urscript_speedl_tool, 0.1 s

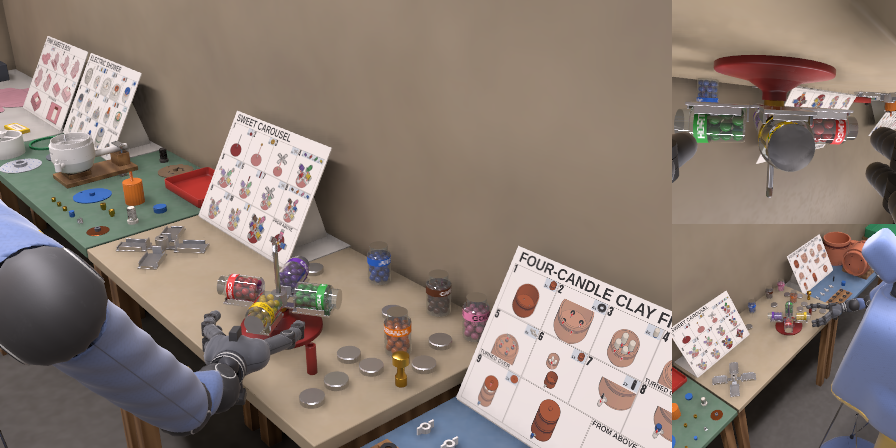R -188 812 1351, 14 17 98, -99 0 14, 136, tips 0 -80 177, 15 78 178, -15 79 179. Base. Camera 899, -2 41 91, 100 5 0

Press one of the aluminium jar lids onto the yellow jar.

speedl(in_tool([-0.016, -0.047, -0.060, -0.47, 0.58, -0.11]), a=5)
rq_move(53)
set_thumb([0.000, 0.014, 0.004])
set_index([0.000, -0.043, 0.003])
set_middle([0.000, -0.040, 0.003])
set_base([0.000, 0.000, 0.00])
